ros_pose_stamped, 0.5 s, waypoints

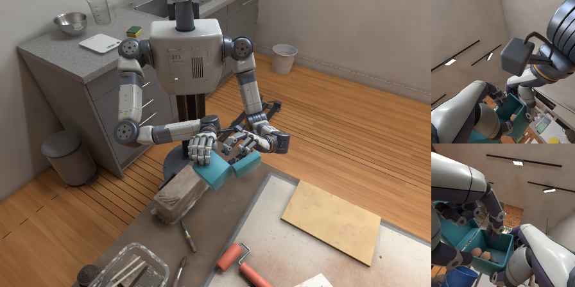R 625 26 250, 94 -16 -30, 28 -17 95, 60, tips 14 7 124, 20 82 125, 4 82 125, -13 81 121, -27 79 109. L 593 98 247, 57 -80 -21, 11 32 -94, 35, tips 15 -22 124, 24 -71 125, 7 -72 125, -10 -40 66, -22 -39 59. Base. Camera 1102 -12 852, -68 9 -73, 13 99 0
right_pose: {position: {x: 0.6249, y: 0.0263, z: 0.2496}, orientation: {x: 0.647, y: 0.482, z: 0.407, w: 0.428}}
right_gripper: {position: 0.0596}
right_thumb: {thumb_x: 0.0144, thumb_y: 0.0070, thumb_z: 0.1245}
right_index: {index_x: 0.0203, index_y: 0.0816, index_z: 0.1252}
right_middle: {middle_x: 0.0036, middle_y: 0.0816, middle_z: 0.1253}
right_ring: {ring_x: -0.0130, ring_y: 0.0810, ring_z: 0.1215}
right_little: {little_x: -0.0275, little_y: 0.0789, little_z: 0.1095}
left_pose: {position: {x: 0.5931, y: 0.0978, z: 0.2473}, orientation: {x: -0.131, y: 0.767, z: -0.566, w: 0.273}}
left_gripper: {position: 0.0346}
left_thumb: {thumb_x: 0.0152, thumb_y: -0.0219, thumb_z: 0.1244}
left_index: {index_x: 0.0237, index_y: -0.0714, index_z: 0.1253}
left_middle: {middle_x: 0.0065, middle_y: -0.0717, middle_z: 0.1252}
left_ring: {ring_x: -0.0097, ring_y: -0.0404, ring_z: 0.0660}
left_little: {little_x: -0.0216, little_y: -0.0392, little_z: 0.0593}
base: {forward: 0.0000, left: 0.0000, turn_left: 0.000}

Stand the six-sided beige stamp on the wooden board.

right_pose: {position: {x: 0.6249, y: 0.0263, z: 0.2496}, orientation: {x: 0.647, y: 0.482, z: 0.408, w: 0.427}}
right_gripper: {position: 0.0446}
right_thumb: {thumb_x: 0.0159, thumb_y: 0.0522, thumb_z: 0.1137}
right_index: {index_x: 0.0199, index_y: 0.0551, index_z: 0.1200}
right_middle: {middle_x: 0.0039, middle_y: 0.0662, middle_z: 0.1219}
right_ring: {ring_x: -0.0119, ring_y: 0.0730, ring_z: 0.1206}
right_little: {little_x: -0.0274, little_y: 0.0788, little_z: 0.1095}
left_pose: {position: {x: 0.6191, y: 0.0647, z: 0.2342}, orientation: {x: -0.141, y: 0.766, z: -0.551, w: 0.301}}
left_gripper: {position: 0.0323}
left_thumb: {thumb_x: 0.0153, thumb_y: -0.0236, thumb_z: 0.1244}
left_index: {index_x: 0.0237, index_y: -0.0706, index_z: 0.1253}
left_middle: {middle_x: 0.0065, middle_y: -0.0715, middle_z: 0.1253}
left_ring: {ring_x: -0.0097, ring_y: -0.0406, ring_z: 0.0661}
left_little: {little_x: -0.0215, little_y: -0.0393, little_z: 0.0593}
base: {forward: -0.0001, left: 0.0001, turn_left: 0.000}
